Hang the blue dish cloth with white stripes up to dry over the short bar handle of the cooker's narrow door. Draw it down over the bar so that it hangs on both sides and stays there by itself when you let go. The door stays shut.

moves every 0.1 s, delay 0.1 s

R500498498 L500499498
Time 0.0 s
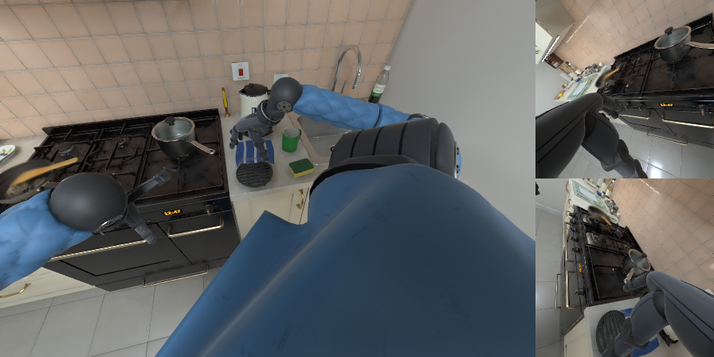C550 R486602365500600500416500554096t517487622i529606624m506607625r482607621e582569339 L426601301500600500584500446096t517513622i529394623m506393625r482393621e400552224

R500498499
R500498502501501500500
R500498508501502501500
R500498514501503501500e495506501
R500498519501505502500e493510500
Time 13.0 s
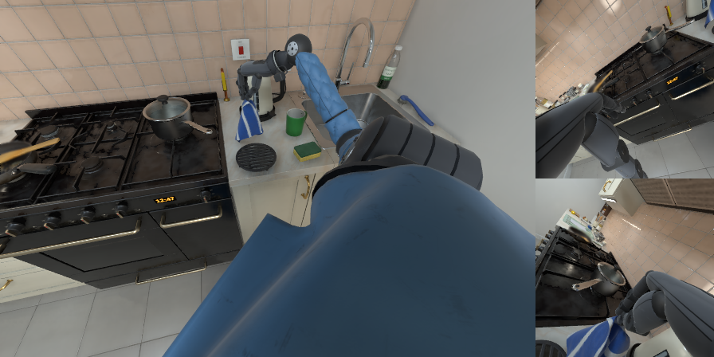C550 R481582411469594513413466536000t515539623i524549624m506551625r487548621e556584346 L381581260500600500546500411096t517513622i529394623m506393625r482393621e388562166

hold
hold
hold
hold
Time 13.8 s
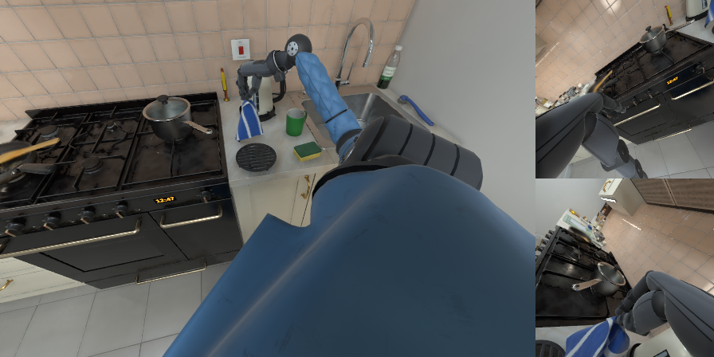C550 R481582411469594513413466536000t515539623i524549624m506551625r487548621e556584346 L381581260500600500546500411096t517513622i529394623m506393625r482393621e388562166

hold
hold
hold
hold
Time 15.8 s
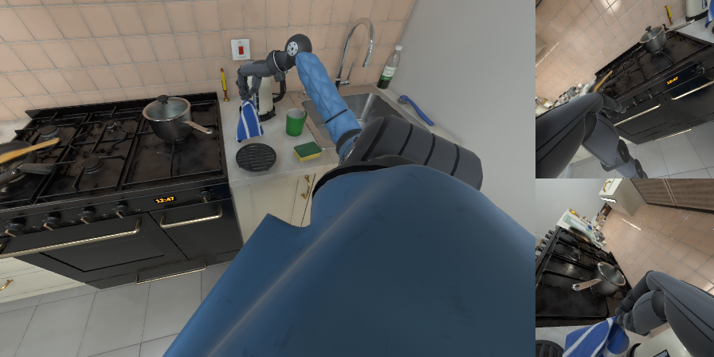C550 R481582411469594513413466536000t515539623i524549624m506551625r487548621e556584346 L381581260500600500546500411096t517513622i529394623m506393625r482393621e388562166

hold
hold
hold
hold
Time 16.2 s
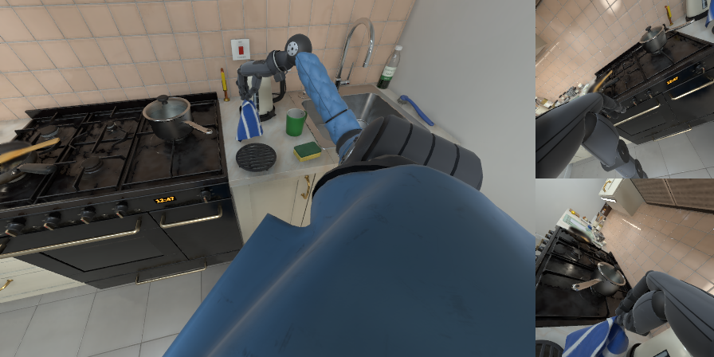C550 R481582411469594513413466536000t515539623i524549624m506551625r487548621e556584346 L381581260500600500546500411096t517513622i529394623m506393625r482393621e388562166

hold
hold
hold
hold
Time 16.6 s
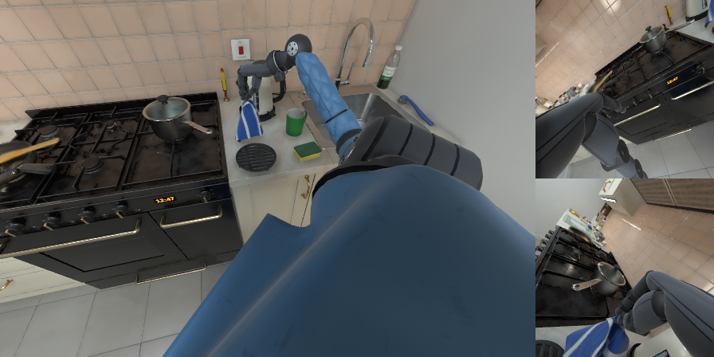C550 R481582411469594513413466536000t515539623i524549624m506551625r487548621e556584346 L381581260500600500546500411096t517513622i529394623m506393625r482393621e388562166

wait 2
R495498489500499501500
R488498478500498501500
R482498468501498501500
R479498461501497502500
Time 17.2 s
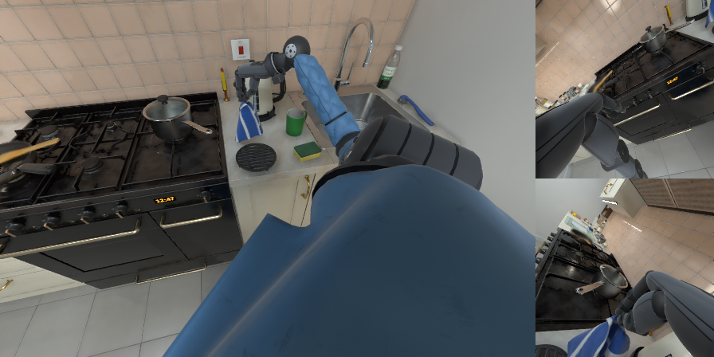C550 R478582406468594512413466535000t515539623i524549624m506551625r487548621e556586345 L381581260500600500546500411096t517513622i529394623m506393625r482393621e388562166

R476499457500496502500e493515491
R475499455500496502500
R474499455501497502500
R473501455502497501500
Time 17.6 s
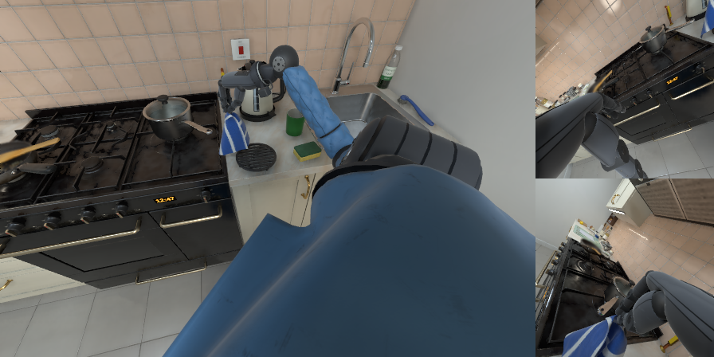C550 R467582389465593512412463530000t515539623i524549624m506551625r487548621e555592341 L381581260500600500546500411096t517513622i529394623m506393625r482393621e388562166

R472504456502498501500 L501499498
R470507458504500501500e483515490
R469511460506501501500e479517487
R468515462507502501500
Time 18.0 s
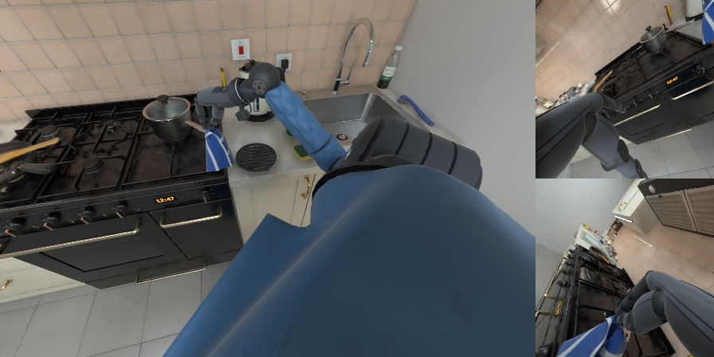C550 R456584372464592514412461527000t515539623i524549624m506551625r487548621e550598337 L381581260500600500546500411096t517513622i529394623m506393625r482393621e388562166

R467519464508504500500
R466521466509505500500
R466522468510506500500
R467524470511507500500
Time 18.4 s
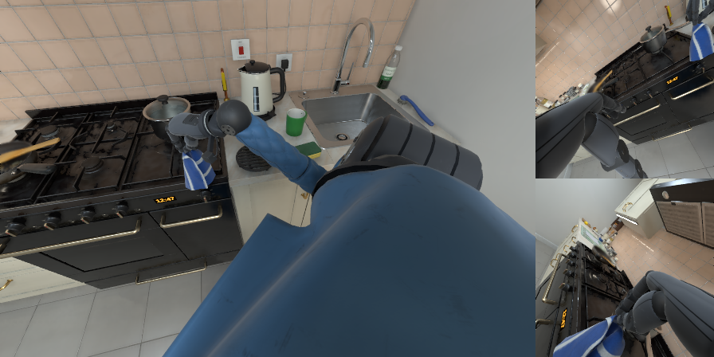C550 R439593354465589528414457527000t515539623i524549624m506551625r487548621e539607328 L381581260500600500546500411096t517513622i529394623m506393625r482393621e389562166

R468526473513508500500
R472527477515508499500
R480525485516508498500
R488523493516508498500
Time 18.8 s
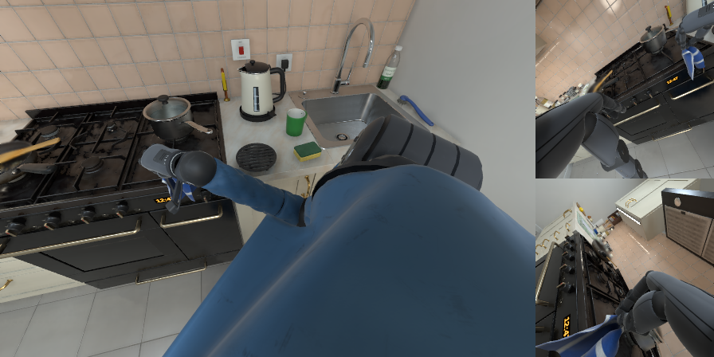C549 R425605343470582548416453528000t515539623i524549624m506551625r487548621e528615313 L381581260500600500546500411096t517513622i529394623m506393625r482393621e389562166

R493522497516508499500
R495521501516507499500e498504487
R495523511513505498500e498500499
R494525521509504499500e496498505
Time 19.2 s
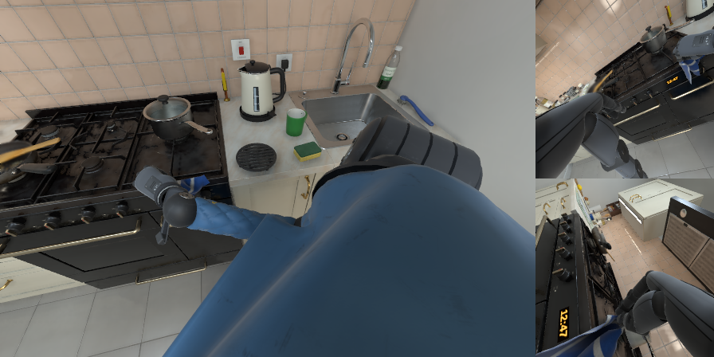C549 R421614342478570567418449526000t515540623i524549625m506551625r487548621e525618303 L381581260500600500546500411096t517513622i529394623m506393625r482393621e389562166

R494525525
R496524524
R498521515500500500500
R500518505
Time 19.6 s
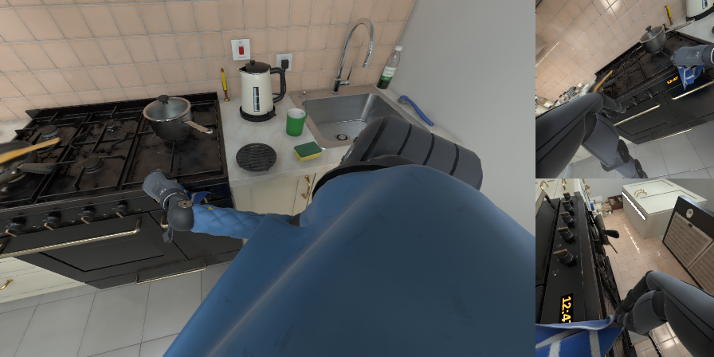C549 R418627352483563576419448525000t515540623i524549625m506551625r487548621e524617306 L381581260500600500546500411096t517513622i529394623m506393625r482393621e389562166

R501509500
R501502499
R501499499
hold
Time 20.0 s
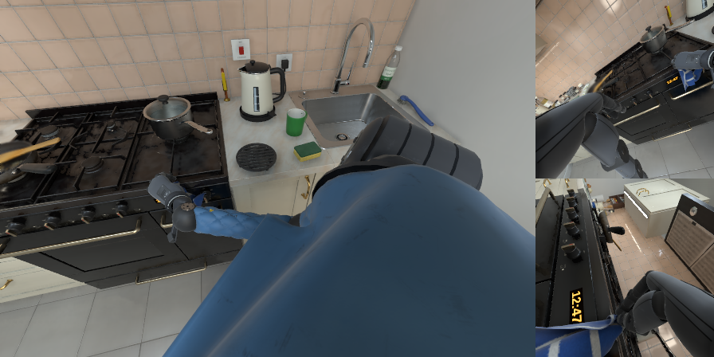C549 R418632353483563576418448525000t515540623i524549625m506551625r487548621e524617305 L381581260500600500546500411096t517513622i529394623m506393625r482393621e389562166

hold
hold
R502498501
hold
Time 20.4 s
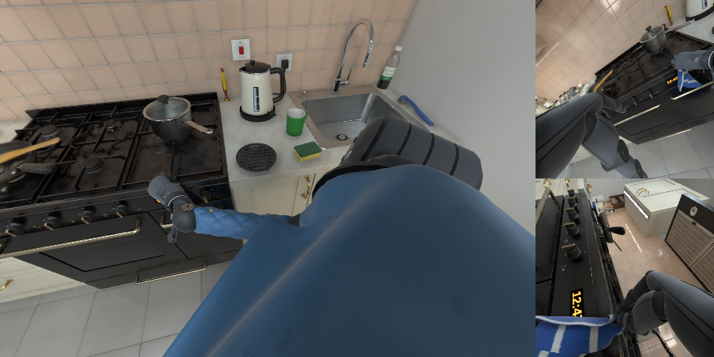C549 R418632353483563576418448525000t515540623i524549625m506551625r487548621e524618305 L381581260500600500546500411096t517513622i529394623m506393625r482393621e389562166

hold
hold
hold
hold
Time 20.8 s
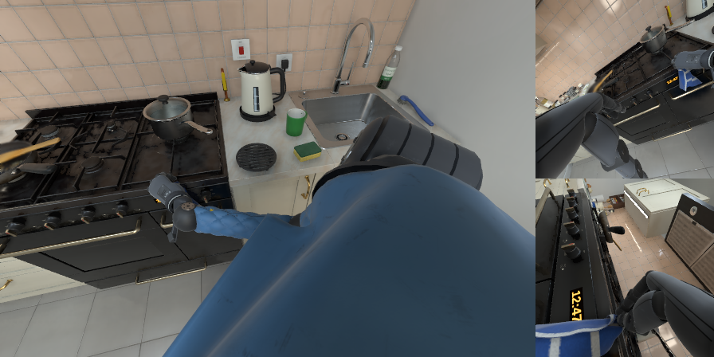C549 R418632354483563576418448525000t515540623i524549625m506551625r487548621e525617305 L381581260500600500546500411096t517513622i529394623m506393625r482393621e389562166

hold
hold
hold
hold
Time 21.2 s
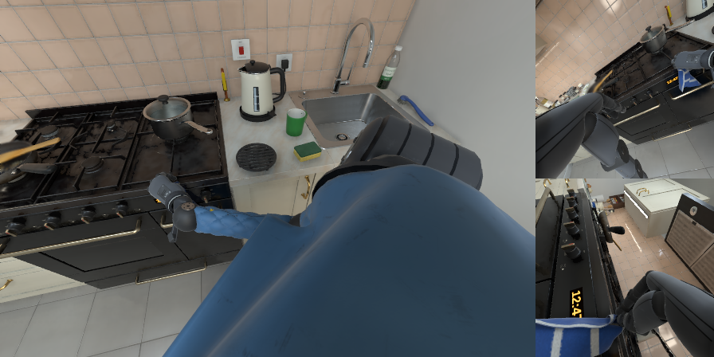C549 R418632354483563576418448525000t515540623i524549625m506551625r487548621e525617305 L381581260500600500546500411096t517513622i529394623m506393625r482393621e389562166

hold
hold
hold
hold
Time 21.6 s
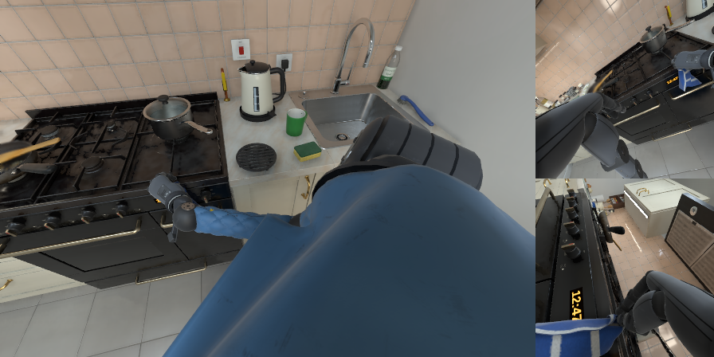C549 R418632354483563576418448525000t515540623i524549625m506551625r487548621e525617305 L381581260500600500546500411096t517513622i529394623m506393625r482393621e389562166

hold
hold
R501499500499504505500e497500500
R501499500497509511500e493499500
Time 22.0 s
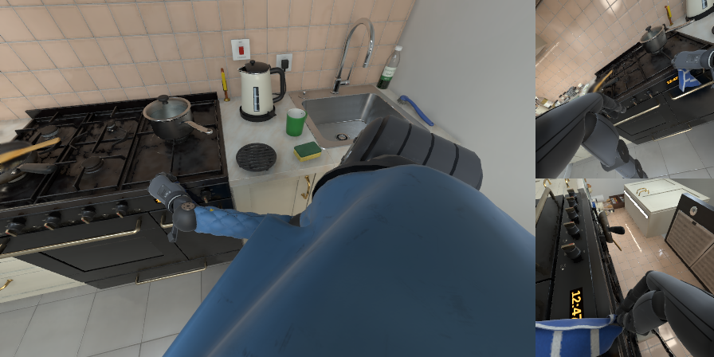C549 R418632354483563576418448525000t515540623i524549625m506551625r487548621e525617305 L381581260500600500546500411096t517513622i529394623m506393625r482393621e389562166

R501499499496514517500e489498501
R501498499495519522500e483497503
R501499500494522526500e476496500
R500498500494523528500
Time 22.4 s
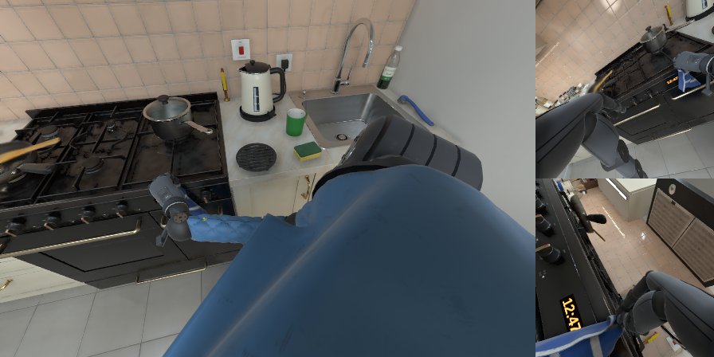C549 R418632354483563576441432543000t515540623i524549625m506551625r487548621e520617306 L381581260500600500546500411096t517513622i529394623m506393625r482393621e389562166

R501498500494523529500
R501498499494524529500
R501499499494523527500e465491484
R500499499494521526500e466487496
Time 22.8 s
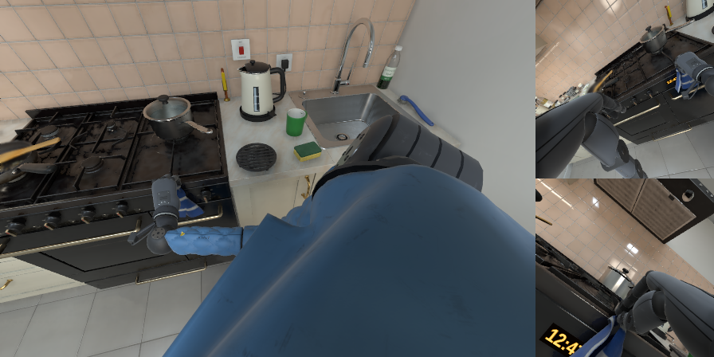C549 R418632354482563576486422561000t515540623i524550625m506551625r487548621e507615298 L381581260500600500546500411096t517513622i529394623m506393625r482393621e389562166

R501499500494519524500e469484505
R501498500495518521500e472483508
R502498500496514517500e478486507
R502499500497510512500
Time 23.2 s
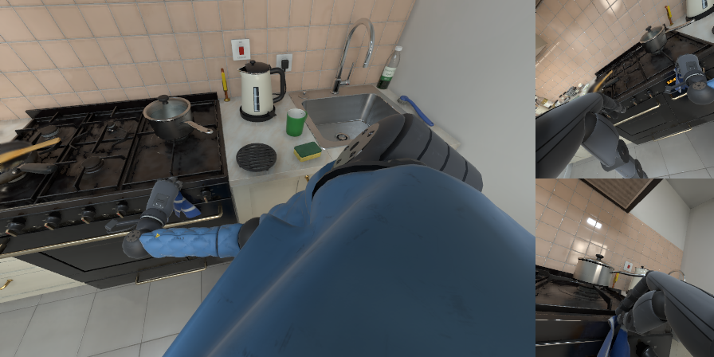C549 R418632353483562576540434563000t515540623i524550625m506551625r487548620e494609298 L382581260500600500546500411096t517513622i529394623m506393625r482393621e389562166

R502499501498505506500e491494502
hold
hold
hold
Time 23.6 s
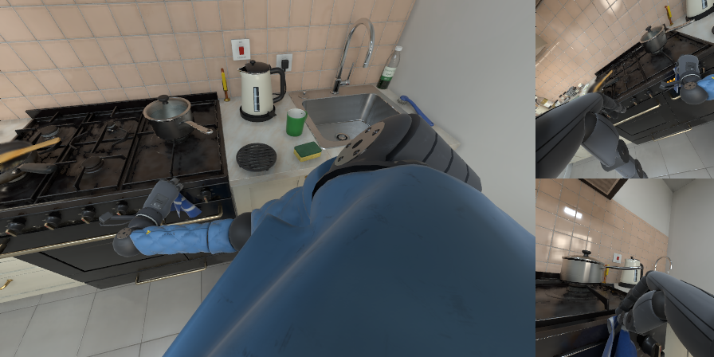C549 R418632354482562576552441561000t515541623i524550625m506551625r487548620e491607299 L382581260500600500546500411096t517513622i529394623m506393625r482393621e389562166

hold
hold
hold
hold
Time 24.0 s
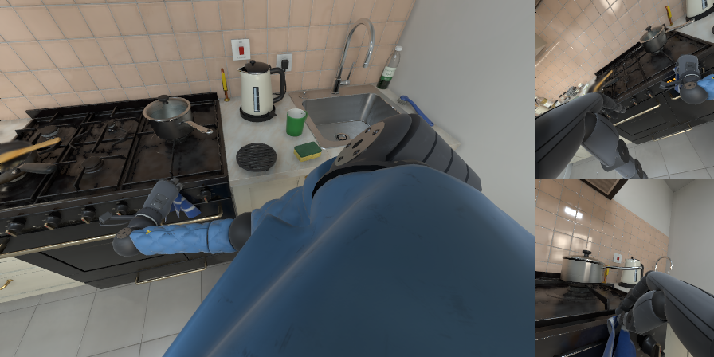C549 R418632354482563576552440561000t515541623i524550625m506551625r487548620e491607299 L382581260500600500546500411096t517513622i529394623m506393625r482393621e389562166

hold
hold
hold
hold
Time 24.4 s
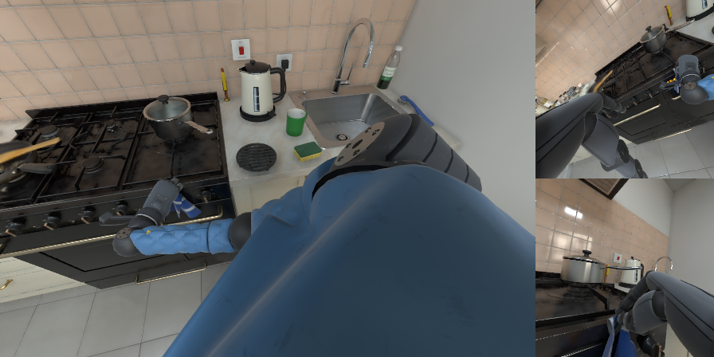C549 R418632354482563576552440561000t515541623i524550625m506551625r487548620e491607299 L382581260500600500546500411096t517513622i529394623m506393625r482393621e389562166

R501498500
hold
hold
hold
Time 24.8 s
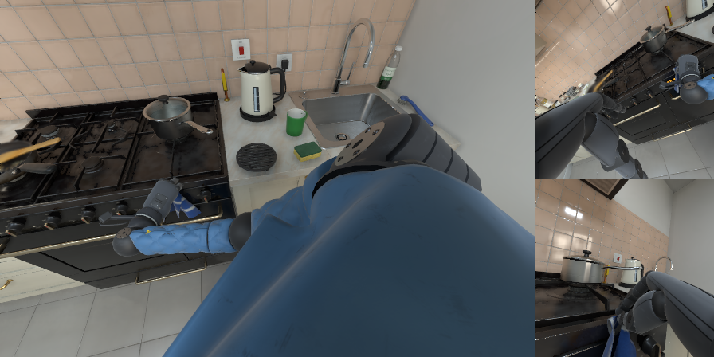C549 R418632354483563576552440561000t515541623i524550625m506551625r487548621e491607299 L382581260500600500546500411096t517513622i529394623m506393625r482393621e389562166

hold
hold
R500500499502498497500e498498505
R499501499504495494500
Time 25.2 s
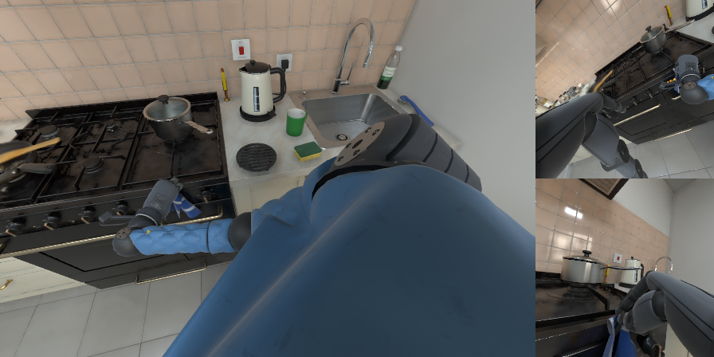C549 R418632354482562576551440561000t515541623i524550625m506551625r487548620e491607299 L382581260500600500546500411096t517513622i529394623m506393625r482393621e389562166

R498501500506493491500e502498509
R497501498507491489500
R497502499508491488500
R496503498508491488500
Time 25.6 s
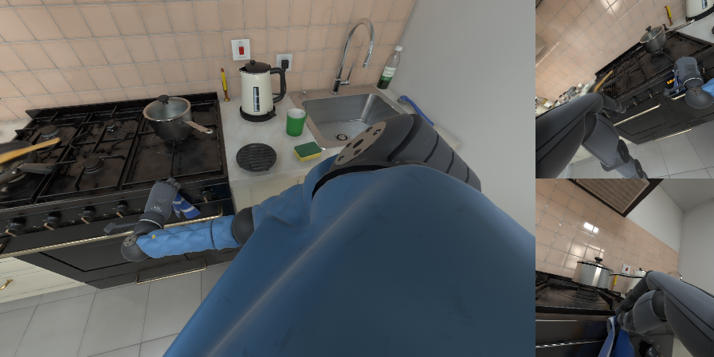C549 R416633353482557580534427560000t515541623i524550625m506551625r487548621e492607303 L382581260500600500546500411096t517513622i529394623m506393625r482393621e389562166

R497504498507491490500
R499506497506492491500
R500509496505494491500
R501511495505494491500
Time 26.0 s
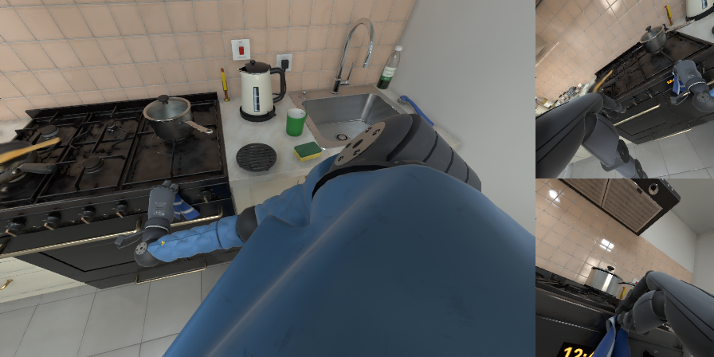C549 R414635352481552584515417554000t515541623i524550625m506551625r487548620e494608304 L382581260500600500546500411096t517513622i529394623m506393625r482393621e389562166

R501512495505494492500t506530485
R502513496505495492500
R506514498504494491500
R513517500502494491500
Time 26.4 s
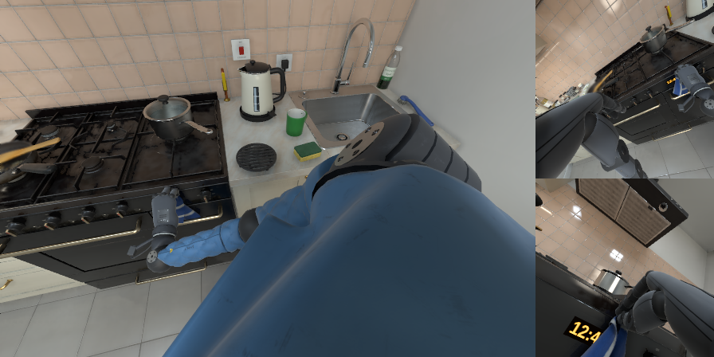C549 R414641350481548586501413549000t515541623i524549625m506552625r487548621e495609304 L382581260500600500546500411096t517513622i529394623m506393625r482393621e389562166

R517519503499495491500
R517520503496496491500
R510521502491498495500
R503521501487500498500
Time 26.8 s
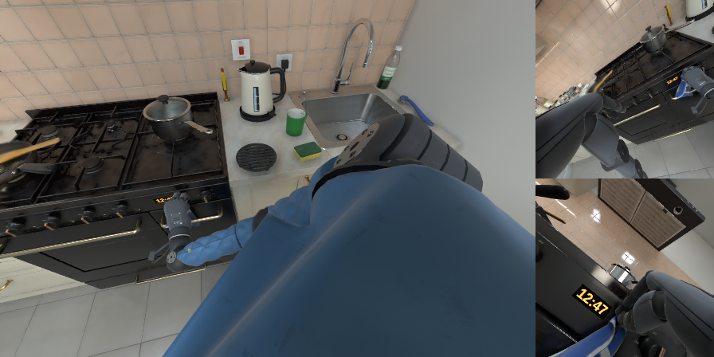C549 R420650351481552584484414549000t515541623i524549625m506552625r487548620e504612307 L382581260500600500546500411096t517513622i529394623m506393625r482393621e389562166

R500521501485502499500
R499519501485502499500m500488494
R499515500488502500500
R500511500491501500500
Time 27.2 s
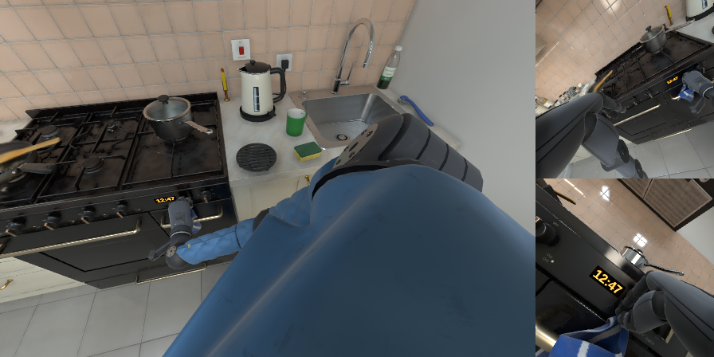C549 R421661351484570569483429568000t515541623i524550625m506552626r487548620e504612306 L381581260500600500546500411096t517513622i529394623m506393625r482393621e389562166

R500505500
hold
hold
hold
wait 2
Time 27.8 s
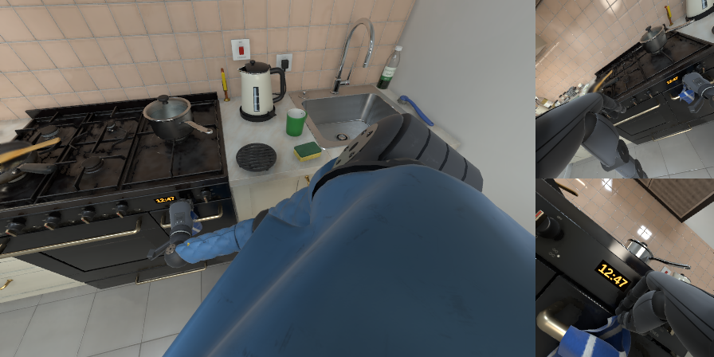C549 R420664351485574565484433572000t515541623i524550625m506551626r487548620e503612305 L382581260500600500546500411096t517513622i529394623m506393625r482393621e389562166

R502502492497501499500
R503505483495501498500
R504507476494500498500
R506508475494500499500
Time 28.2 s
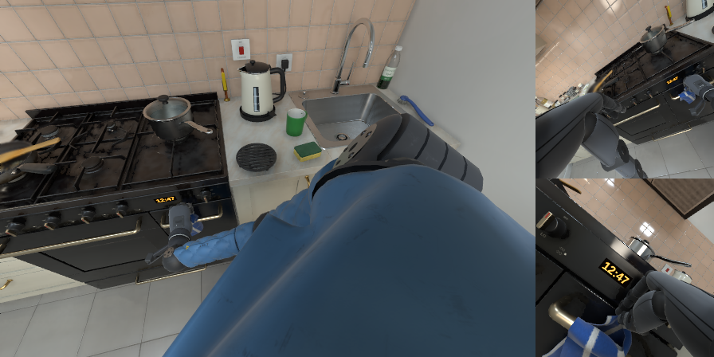C549 R421666346487577562483437576000t515541623i524550625m506551626r487548621e504613304 L382581260500600500546500411096t517513622i529394623m506393625r482393621e389562166

R506511477493500499500
R505515481492500498500
R503519488492500498500e496500496
R502522496492500499500e493498499
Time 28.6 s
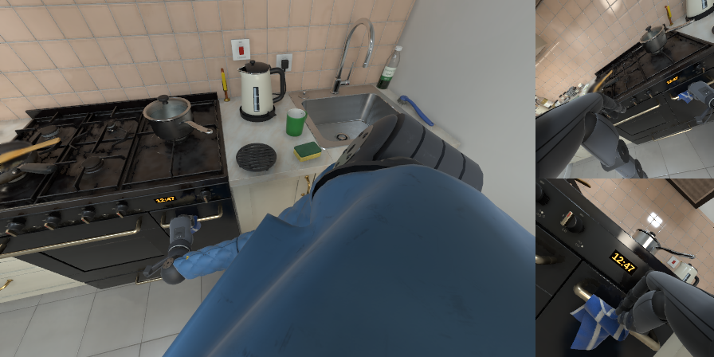C549 R423672336489584553482446582000t515541623i524550625m506551626r487548620e506614299 L381581260500600500546500411096t517513622i529394623m506393625r482393621e389562166

R501522500492500499500
R501521501493500498500
R501516503495500499500
R500511505496500500500
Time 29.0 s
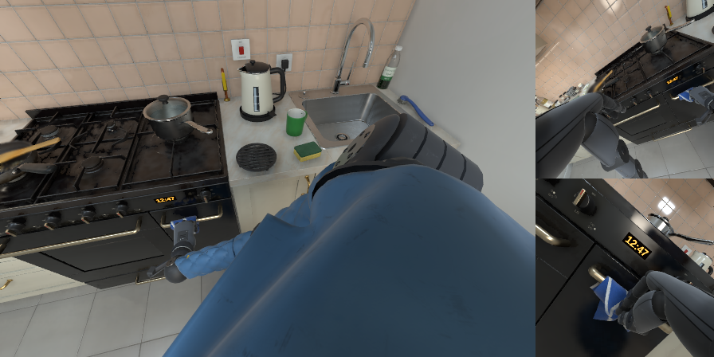C549 R423683336491590543481456587000t515541623i524550625m506551626r487548620e502613298 L381581260500600500546500411096t517513622i529394623m506393625r482393621e389562166

R499506507
R499503507
hold
Ri498480490
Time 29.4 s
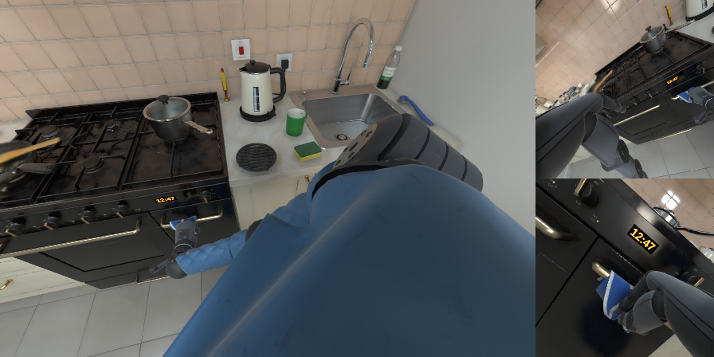C549 R422686338491591541481458589000t514541623i524549625m506549625r487548620e499612298 L382581260500600500546500411096t517513622i529394623m506393625r482393621e389562166

hold
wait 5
Rt501504498i500503501m500507500r499506500
Rt497483501i501506501
Rt495474502r499506500
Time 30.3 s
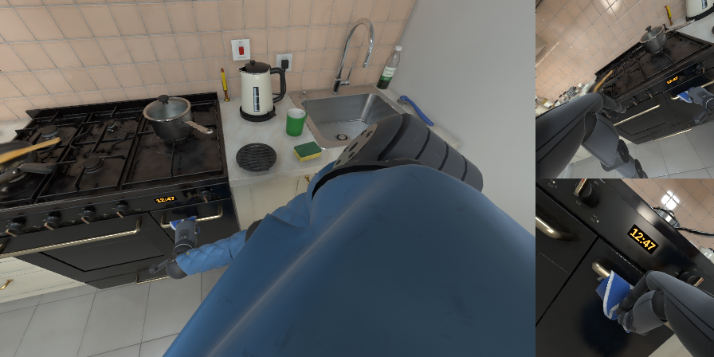C549 R422686338491591541481458589000t514541623i524550625m506549624r487549620e499612298 L381581260500600500546500411096t517513622i529394623m506393625r482393621e389562166

Rt494469502i501506501m500507501r500505501
Rt495472500m500507502
Rt496479498
Rt497483498i501506502r500501500
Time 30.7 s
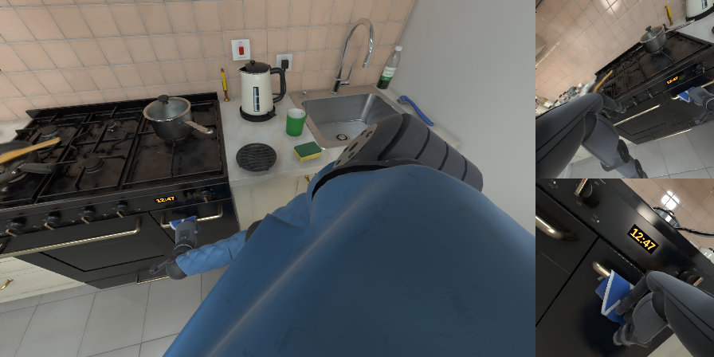C549 R422686338491591541481458589024t509511625i524553625m506549622r487556621e499612298 L381581260500600500546500411096t517513622i529394623m506393625r482393621e389562166

Rt498487497
Rt498490497i501506501
Ri501506501
Ri501506501
